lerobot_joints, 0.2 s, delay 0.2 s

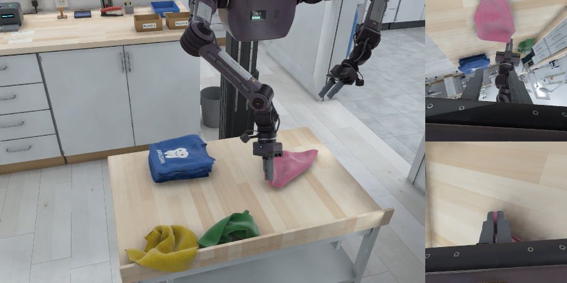R joints 78 24 -118 75 -40 -27 34, 608 -144 844, 47 -5 -88, -86 -25 -44, 3. L joints 86 84 -117 125 -17 14 31, 421 150 1030, 32 -77 -56, 92 11 37, 40. Torso joints 831. Base. Camera 1565 -641 1713, -79 24 -56, 28 96 2
{"right_j1.pos": 77.7, "right_j2.pos": 24.1, "right_j3.pos": -117.5, "right_j4.pos": 74.7, "right_j5.pos": -39.8, "right_j6.pos": -26.6, "right_j7.pos": 34.3, "right_grip.pos": 3, "left_j1.pos": 86.3, "left_j2.pos": 83.9, "left_j3.pos": -116.5, "left_j4.pos": 124.5, "left_j5.pos": -17.0, "left_j6.pos": 14.1, "left_j7.pos": 31.1, "left_grip.pos": 37, "t1.pos": 831.2, "forward.pos": 0.0, "left.pos": 0.0, "turn_left.pos": 0.0}

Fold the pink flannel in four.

{"right_j1.pos": 77.3, "right_j2.pos": 23.3, "right_j3.pos": -117.1, "right_j4.pos": 75.1, "right_j5.pos": -40.5, "right_j6.pos": -27.7, "right_j7.pos": 35.1, "right_grip.pos": 0, "left_j1.pos": 86.3, "left_j2.pos": 83.9, "left_j3.pos": -116.5, "left_j4.pos": 124.5, "left_j5.pos": -17.0, "left_j6.pos": 14.1, "left_j7.pos": 31.1, "left_grip.pos": 37, "t1.pos": 831.2, "forward.pos": 5.0, "left.pos": -9.7, "turn_left.pos": 0.0}
